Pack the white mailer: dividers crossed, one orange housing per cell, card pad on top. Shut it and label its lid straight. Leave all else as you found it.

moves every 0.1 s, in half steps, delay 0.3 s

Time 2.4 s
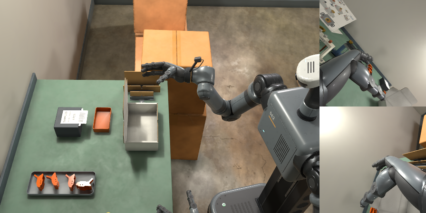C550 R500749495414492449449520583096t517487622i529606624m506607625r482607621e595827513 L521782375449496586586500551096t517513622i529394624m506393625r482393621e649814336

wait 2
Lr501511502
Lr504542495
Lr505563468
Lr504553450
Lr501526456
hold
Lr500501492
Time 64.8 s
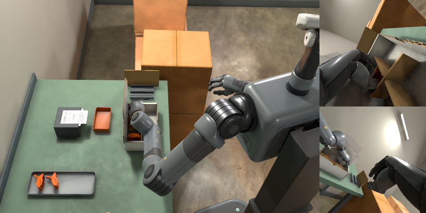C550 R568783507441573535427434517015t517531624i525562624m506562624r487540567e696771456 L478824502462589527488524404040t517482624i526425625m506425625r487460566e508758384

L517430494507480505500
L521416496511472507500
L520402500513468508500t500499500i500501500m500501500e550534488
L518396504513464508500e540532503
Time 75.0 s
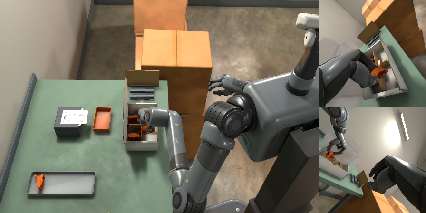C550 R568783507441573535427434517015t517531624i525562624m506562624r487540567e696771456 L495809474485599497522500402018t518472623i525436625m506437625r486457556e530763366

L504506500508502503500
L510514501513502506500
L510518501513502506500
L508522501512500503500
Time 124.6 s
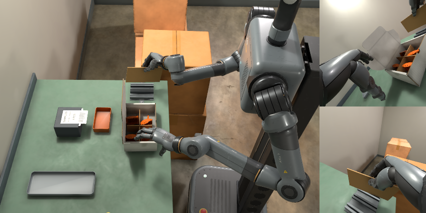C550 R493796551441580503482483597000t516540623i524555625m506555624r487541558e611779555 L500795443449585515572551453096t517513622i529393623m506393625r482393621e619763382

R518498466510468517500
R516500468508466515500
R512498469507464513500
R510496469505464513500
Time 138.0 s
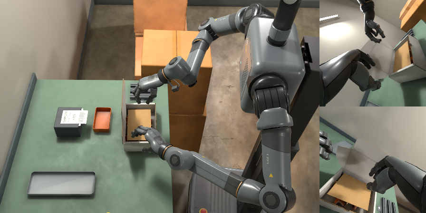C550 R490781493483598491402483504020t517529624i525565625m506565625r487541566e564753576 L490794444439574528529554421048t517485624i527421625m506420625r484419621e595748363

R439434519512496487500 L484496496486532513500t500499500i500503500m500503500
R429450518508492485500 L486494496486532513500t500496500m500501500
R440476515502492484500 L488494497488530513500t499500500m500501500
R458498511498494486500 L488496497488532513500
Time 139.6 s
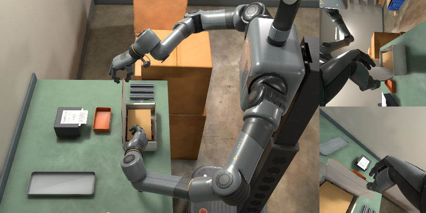C550 R469761500500600501400500497020t517529624i525565625m506565625r487541566e548739570 L478790443451564560432515428045t517484624i526423625m506422625r485422621e556730364

L496500500493524511500
L496498500495516507500
L498498500496508504500
L500500500498504502500
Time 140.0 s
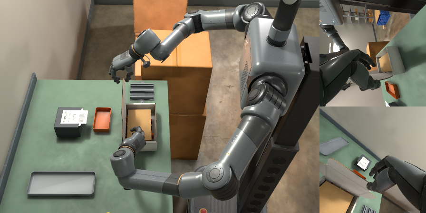C550 R469761500500600501400500497020t517529624i525565625m506565625r487541566e548739570 L477790443458564565417503444045t517484624i526423625m506422625r485422621e550729368

hold
hold
R502510502492498499500
R502520502486498498500
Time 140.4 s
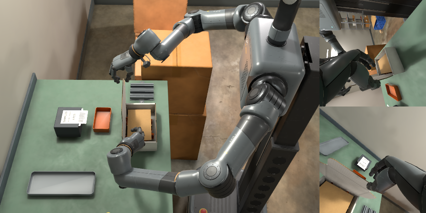C550 R469761500500600501400500497020t517529624i525565625m506565625r487541566e548739570 L477790443460564565415500447045t517484624i526423625m506422625r485422621e549729368

R502526504486498498500
R502528504488500499500t500505500i500496500m500497500
R502532500492500499500t500507500i499494500m500495500
R500532498i499494500m500494500
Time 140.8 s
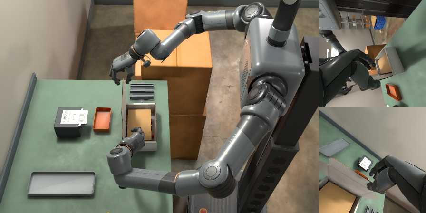C550 R470765500501600493400500496020t517529624i525565625m506565625r487541566e551742571 L477790443460564565415500447045t517484624i526423625m506422625r485422621e549729368

R500522498t500507500i499493500m500494500
Rt500506500i499493500m500494500e502496504
Rt500507499i499493499m500494499
Ri499494499m500494499
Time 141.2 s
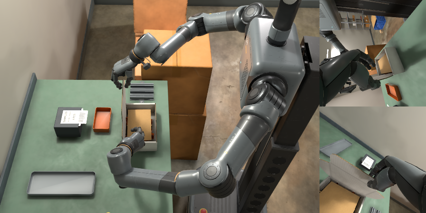C550 R470771499501599490400501496007t517536624i525559625m506559625r487541566e553745572 L477790443460564565415500447045t517484624i526423625m506422625r485422621e549729368

Rt500506498i500496499m500498499
Rt501512496i500494498m500497498r500500498
Rt502518493i499492496m500495496r500500497
Rt502518493i499491496m500493496
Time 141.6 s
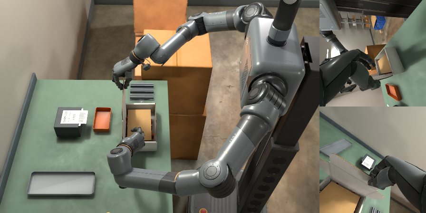C550 R470771499501599490400501496000t516539624i524555625m506555625r487541566e553744572 L477790443460564565415500447045t517484624i526423625m506422625r485422621e549729368

Ri499490496r500500497
Rr500500497
hold
Rm500493497r500500497
hold
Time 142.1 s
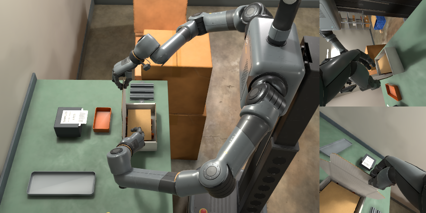C550 R470771499501599490400501496000t516541624i524555625m506555624r487541563e553744572 L477790443460564565415500447045t517484624i526423625m506422625r485422621e549729368

hold
R502498500500500502500t503517494r500501498
R506498501499500510500
R512500499500500520500
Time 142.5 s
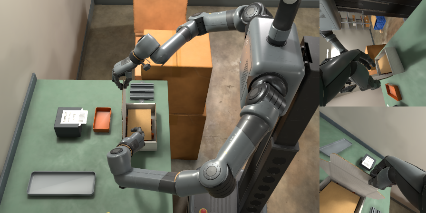C550 R470771499501599490400501496000t516541624i524555625m506555624r487541560e553744572 L477790443460564565415500447045t517484624i526423625m506422625r485422621e549729368

R516502500499500528500r500501498
R520502500498500534500
R522504503498500538500
R522506501498500538500
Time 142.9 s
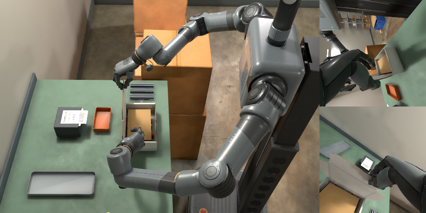C550 R471771499491599490401490496000t516541624i524555625m506555624r487542558e558747575 L477790443460564565415500447045t517484624i526423625m506422625r485422621e549729368

R520508500498500538500
R520510500500500538500
R520512500500500538500
R518516500498500536500e552530502
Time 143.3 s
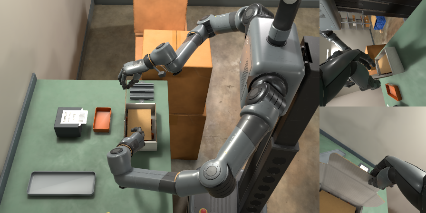C550 R474771500464592488407463497000t517541624i524555625m506556625r486542556e569754579 L477790443460564565415500447045t517484624i526423625m506422625r485422621e549729369

R518520500498500536500e552528500
R518524500498500538500
R516528500498500538500t503515494i499487495
R512532501500498536500
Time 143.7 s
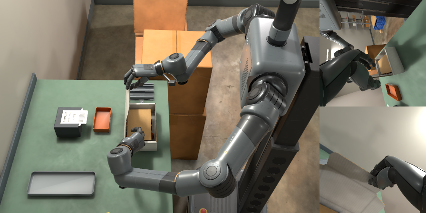C550 R478772500439579487421439497000t517542624i524556626m506556625r486542556e580761579 L477790443460564565415500447045t517484624i526423625m506422625r485422621e549729369

R508536501500498536500e519512494
R504538500498500536500t502513495i499487495m500490495e502506496
R502540498498500534500e489504493
R500540498500500534500i499485494
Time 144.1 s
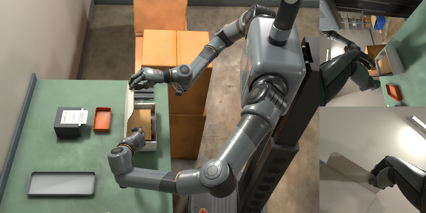C550 R482774500419558486442418498000t517543623i524558626m506557625r486542556e589765578 L477789443459564565415500447045t517484624i526423625m506422625r485422621e549729369

R498538500500500536500
R496536500498498536500
R496534500498498534500
R496530498498500534500
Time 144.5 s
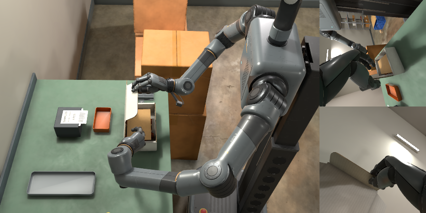C550 R483779500407533487467406499000t516543623i524557625m506557625r486542556e586766576 L477790443460564565415500447045t517484624i526423625m506422625r485422621e549729368

R496526498499500528500
R494518497500500518500t502511497i499490497m500493498
R496508500500500502500t501504499i500497499m500498499
R496496500502500486500t500500499i500501500m500501500
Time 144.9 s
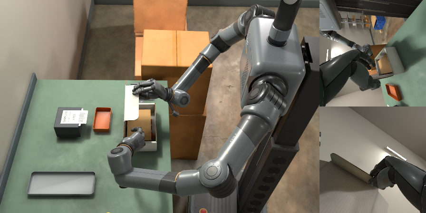C550 R483784500401506486494400500000t516542623i524556625m506556624r486542556e579768569 L477789443460564565415500447045t517484624i526423625m506422625r485422621e549729368

R498488502501502474500t500499500i500502500m500502500
R500482504502502468500t500498500i500502500m500502500
R498482504502500466500t500498500i500502500m500502500
R494480501502500466500t500493500i500504499m500505499r500499502
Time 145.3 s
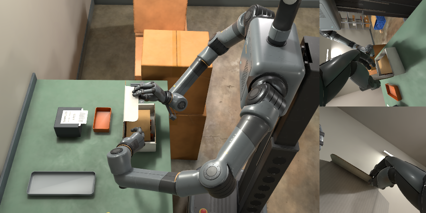C550 R482784499401508485492400499001t516540624i524558626m506558625r486542556e581767570 L477790443460564565415500447045t517484624i526423625m506422625r485422621e549729368

R494482501502502466500t500488500i501511499m500511499r500499505
R494482503500502466500i501510498m500511499r500499505
R494480501500500466500r500499506
R494480501502500466500i500501499m500501500r500499505
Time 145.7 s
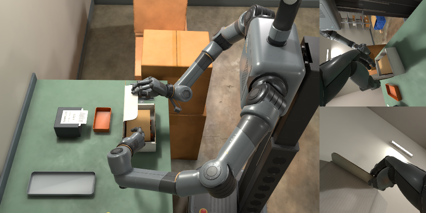C550 R482781500406532486468405498010t516536624i525562625m506563624r487542557e587766576 L477790443460564565415500447045t517484624i526423625m506422625r485422621e549729368

R492478501502500468500t501498500i500497501m500496501r500499505
R490480501501500470500
R490484501501502474500
R494490499500502480500i500498500
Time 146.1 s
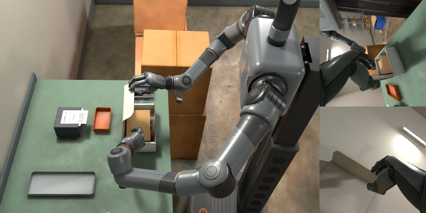C550 R481778500418556486444417498027t516528624i526571624m506571624r487540564e590767576 L477790443460564565415500447045t517484624i526423625m506422625r485422621e549729368

R498496500501500490500
hold
hold
hold
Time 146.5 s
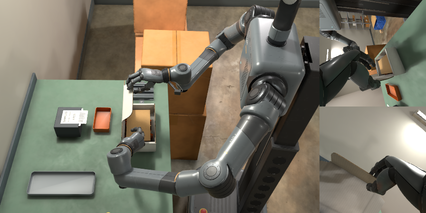C550 R480775500429569486430428497025t517526624i525567625m506568625r487540567e588766576 L477790443460564565415500447045t517484624i526423625m506422625r485422621e549729368

R516484502
R532468506
R533468508502498498500e511484523
R525476507506494499500t500498500i500503500m500502500e505478527
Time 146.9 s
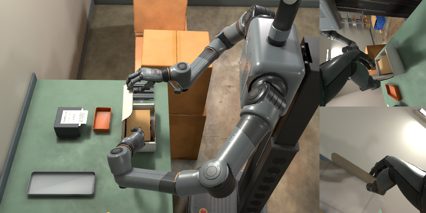C550 R481774500429569487430428497025t517526624i525567625m506568625r487540567e589766577 L477790443460564565415500447045t517484624i526423625m506422625r485422621e549729368

R517480508510486499500t500492500i501508500m500508500e500468536
R509484511516478498500t500490500i501510500m500510500
R504486515521474496500
R500486518523470497500
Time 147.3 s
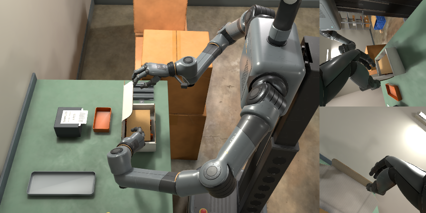C550 R487768501430570486430429490030t517524624i526570625m506570625r487540567e591761583 L477790443460564565415500447045t517484624i526423625m506422625r485422621e549729369

R497490522523470497500
R495490524523472497500
R491492523522472499500
R489494523522470499500
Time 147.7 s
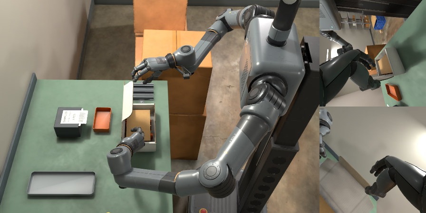C550 R488765505435575484433435464045t517516624i526577625m506578625r487540567e588748594 L477790443460564565415500447045t517484624i526423625m506422625r485422621e549729368

R487498527522470499500
R485500528522470501500
R484502530520470500500
R482502530520470500500
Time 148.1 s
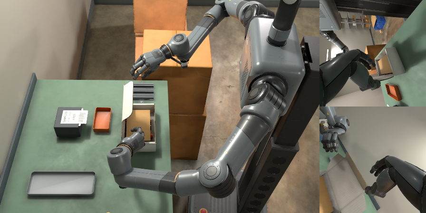C550 R486764510440578483444444440045t517516624i526577625m506578625r487540567e585732601 L477790443460564565415500447045t517484624i526423625m506422625r485422621e549729368

R482506530520470504500
R482510532519470506500
R482514532517470508500
R482516532515468510500
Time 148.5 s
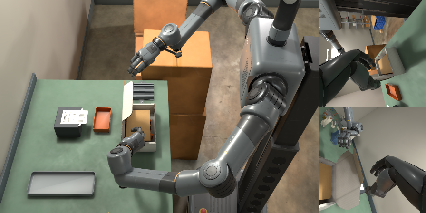C550 R482765517442580482461454421045t517516624i526577625m506578625r487540567e582720603 L477790443460564565415500447045t517484624i526423625m506422625r485422621e549729368

R485520528513468512500
R485522526511468511500
R489526523509468513500
R492526521508468515500
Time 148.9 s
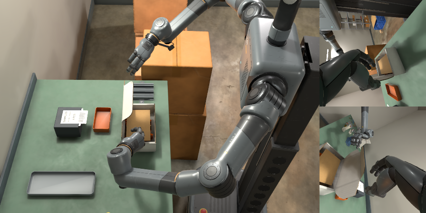C550 R478769524441577478484462409045t517516624i526577625m506578625r487540567e579718603 L477790443460564565415500447045t517484624i526423625m506422625r485422621e549729368

R494528519506468515500
R494526515504468515500
R497526512504468515500
R499526512504468515500
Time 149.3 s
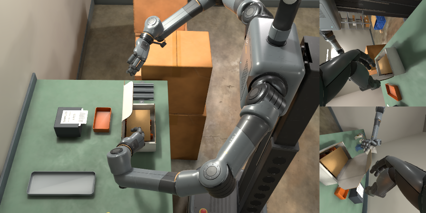C550 R476774528439572467511467406045t517516624i526577625m506578625r487540567e576722600 L477790443460564565415500447045t517484624i526423625m506422625r485422621e549729368

R499526510506466515500
R499524508506466515500
R501522506506468515500
R502520504507468513500
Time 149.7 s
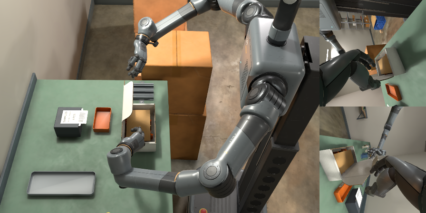C550 R475779530441567455538473411045t517516624i526577625m506578625r487540567e571727597 L477790443460564565415500447045t517484624i526423625m506422625r485422621e549729368

R502520504509468513500
R502518504509466513500
R502518502509466511500
R500516500511468511500
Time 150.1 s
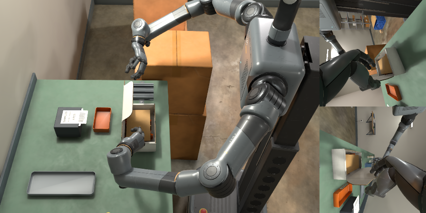C550 R476784531446563444561483423045t517516624i526577625m506578625r487540567e564729592 L477790443460564565415500447045t517484624i526423625m506422625r485422621e549729368

R500514500511468513500
R500512500511470511500
R500508498509476509500
R498504498507482507500
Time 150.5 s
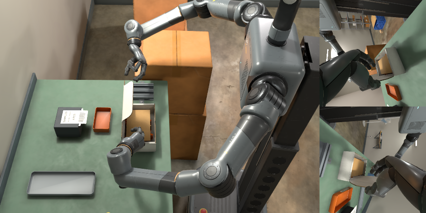C550 R476788531456562436580495440045t517516624i526577625m506578625r487540567e557730586 L477790443460564565415500447045t517484624i526423625m506422625r485422621e549729368

R498504500504490504500
R500502500502496502500
R502500500
hold
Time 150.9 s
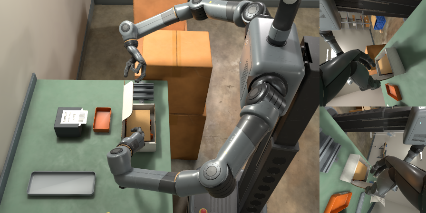C550 R476789531462563433588502452045t517516624i526577625m506578625r487540567e553729582 L477790443460564565415500447045t517484624i526423625m506422625r485422621e549729368

R498500500 L500500502
R489506495 L491508509500502504500
R479514488 L482514518501504506500
R476520479 L479520524502502504500
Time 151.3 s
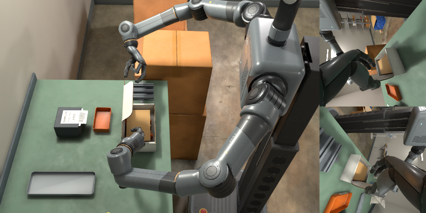C550 R476789531462563433588503452045t517516624i526577625m506578625r487540567e552729582 L477790443460564565415500447045t517484624i526423625m506422625r485422621e549729369

R481524476 L481526524500500502500
R487524474500500502500 L485524522
R490520479t500504500i500497500m500497500 L490518521t500497500i500503500m500503500r500503500
R495510487500500500500t500506500i499494500m500494500 L496510514t500495500i499506500m500505500r500505500
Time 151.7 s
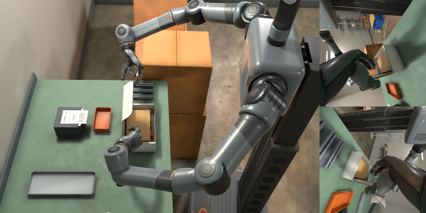C550 R472793527462563433588503453045t517516624i526577625m506578625r487540567e548732575 L473794447459562566414498449045t517484624i526423625m506422625r485422621e545733373

R500502496t500506500 L502502504m500505500r500505500
R504500498500502500500t500505500i499494500m500494500 L506500501500498500500t500496500i499506500m500505500r500505500
R508500499500504500500t500504500i499494500m500494500 L508500501500496500500t500496500i499506500m500505500r500505500
R510500497500510500500t500504500i499494500m500494500 L510500503500490500500t500496500i499506500m500505500r500505500
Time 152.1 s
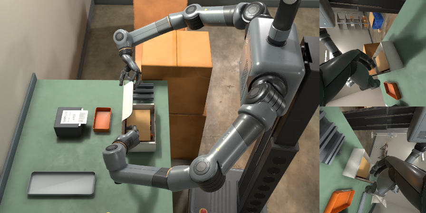C550 R470796524462563432588503453035t517521624i526572625m506573625r487540567e546734572 L471796450459562566414498449036t517480624i526428625m506426625r485426621e543735376

R512500497500516500500t500504500i499494500m500494500 L512498503500484500500t500496500i499506500m500505500r500505500
R515500496498520500500t500505500i499494500m500494500 L513498506500480500500t500495500i499506500m500505500r500505500
R515498494498522502500t500499500i499494500m500494500 L515498506502478500500t500495500i499506500m500505500r500505500
R515500494500524502500i499494500m500494500 L515500508502474500500t500495500i499506500m500505500r500505500
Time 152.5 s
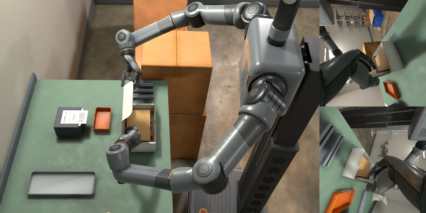C550 R472796523457563436584503446024t517525624i525566625m506566625r487540567e551734577 L473797451454563563418498442026t517476624i525435625m506432625r486432621e546734373

R513500493500526500500i499493500m500494500 L513500510502474502500t500499500i499507500m500505500r500505500
R513498491498526500500i499493500m500494500 L511500509500476502500i499507500m500505500r500500499
R511498491498524500500i499493499m500494499 L511500509500476500500i499507500m500505500
R511500489498524500500t500508499i500497499m500498499 L511500511502474500500t500499499m500505500r500499500
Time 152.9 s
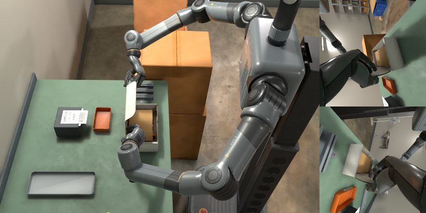C550 R475796522446563444573503432018t517524624i524558625m506559625r487540567e559734586 L476796452443562554430498428016t517473624i524442625m506438625r486436622e553734368

R512500487498526502500t501517496i500496497m500496497r500501498 L511500513502474500500m500505500
R512500485498526502500t502525494i500494497m500494496r500500497 L511500513502476500500t501491498i500504498m500501499
R510498485498524500500t502523494i499494497m500492496 L510500515502476500500t502482496i499507497m500501498r500502499
R510498485498524500500t501515496i500495498m500491496r500500497 L510500517500474500500t502476494i499510496m500503498r500503499
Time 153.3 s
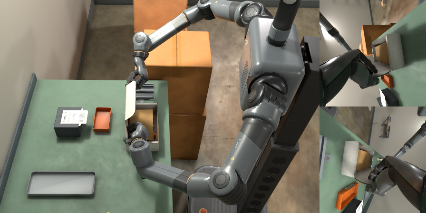C550 R477796521436562455559502419013t517525624i524552624m506556625r487540566e566734591 L477797454434562542445498416014t516476624i524449625m506444625r486436621e558733364

R510500483500526502500i499493498m500491496r500500497 L508500519500472500500i499509496m500506497r500503499
R508502481500530502500i499492497r500500497 L508500519502470502500t501485495i499510495
R508502481498534504500t500513496i499491497m500493497r500500497 L508500519502466502500t501485496i499512495m500505498
R510500481498536504500t501515496 L510502519502464504500r500501500
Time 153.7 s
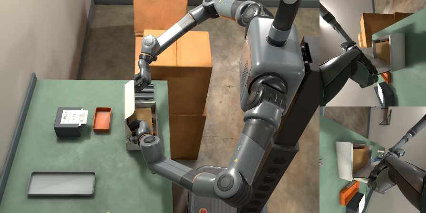C550 R478796518428562468542502409000t518535622i524549623m506551623r487540562e572734594 L479797456427562529463499407002t517467622i524452624m506444624r486438620e560733363

R510500481497536506500t501515495i499491497m500494498r500501497 L508502521502464504500t501485495
R508502481497536506500 L506502521502464504500t501484495i499512495
R507504479497536506500r500501498 L504504521501464506500e490528517
R507504479497536510500 L506506521503464510500e499546522
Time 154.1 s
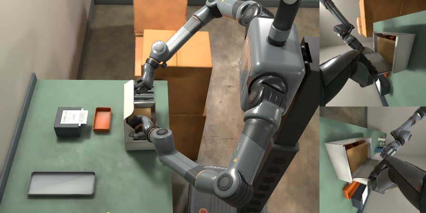C550 R480796515421560488516501401000t517534623i524548623m506550623r487541559e576735596 L481797459420560509488500401000t517467623i523453624m506447623r486439620e559733364

R510508479496534514500 L508508519503466512500e505556527
R514512484496526520500t501516495i499491496r500501499 L512512516504472519500e515562528
R516516486495520524500 L515516512503478525500e525564527
R517518492495512526500 L515520508501486526500t503483495m500501500r500501500
